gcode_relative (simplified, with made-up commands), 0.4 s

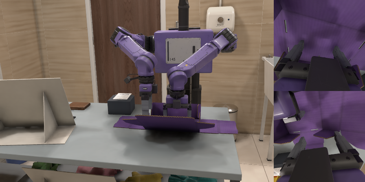R 623 -135 87, 2 0 -100, 100 2 2, 92. L 570 -8 15, 0 0 -100, 1 -100 0, 94. Base. Camera 1769 61 493, -94 -20 -26, -19 98 -4

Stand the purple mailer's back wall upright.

T1 G91 G1 X-22.9 Y-0.8 Z5.0 A0.2 B5.6 C0.4 S94.0
T2 G91 G1 X0.0 Y0.0 Z0.0 A0.0 B0.0 C0.0 S94.0
